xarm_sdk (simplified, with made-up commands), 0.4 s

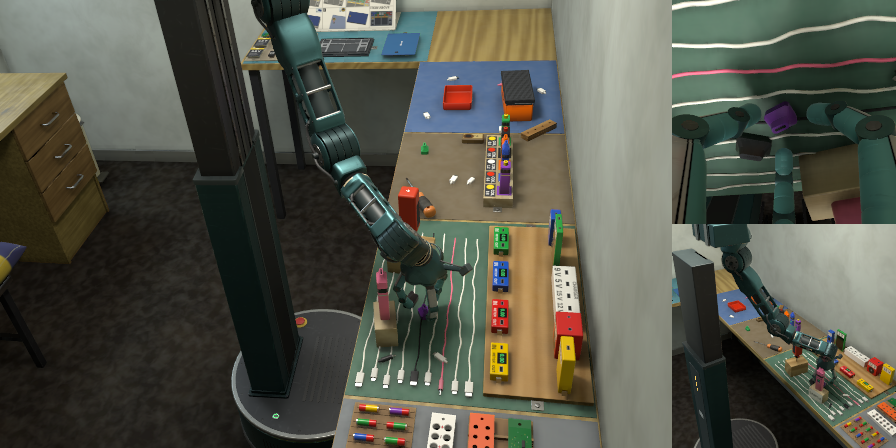R 383 -297 37, 0 0 -100, -62 -79 0, 50, tips 0 -33 152, 29 16 152, -29 17 153. Base. Camera 468 -1418 1148, -18 77 -61, 98 15 -10
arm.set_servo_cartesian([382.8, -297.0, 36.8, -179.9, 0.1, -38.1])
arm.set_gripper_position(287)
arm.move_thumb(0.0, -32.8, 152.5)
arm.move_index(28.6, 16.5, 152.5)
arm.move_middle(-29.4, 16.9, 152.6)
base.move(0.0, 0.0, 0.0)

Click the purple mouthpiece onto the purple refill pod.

arm.set_servo_cartesian([382.9, -297.0, 16.2, -180.0, 0.0, -38.0])
arm.set_gripper_position(162)
arm.move_thumb(0.0, -21.1, 151.1)
arm.move_index(17.5, 10.0, 150.6)
arm.move_middle(-17.5, 10.3, 150.8)
